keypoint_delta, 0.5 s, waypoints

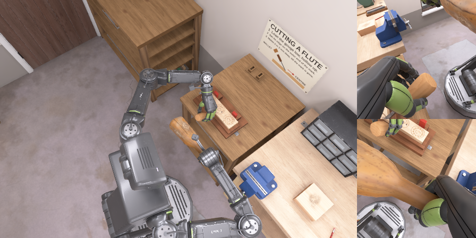R 80 1223 349, -44 89 -8, 71 41 57, 0, tips 13 52 118, 20 40 121, 5 35 118, -11 44 118, -26 44 106. L 100 1293 609, -32 92 -24, -54 3 84, 32, tips 16 -23 124, 22 -70 125, 4 -68 126, -12 -64 121, -27 -64 109. Base. Camera 2278, -2 91 42, 100 2 0

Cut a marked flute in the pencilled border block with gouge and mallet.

R501499498498498504498498505t506526485i498484491m499500500r500500500l499499500 L499505500509500486493501512t502458481i498525491m500516494r501506498l500500500 B500500500
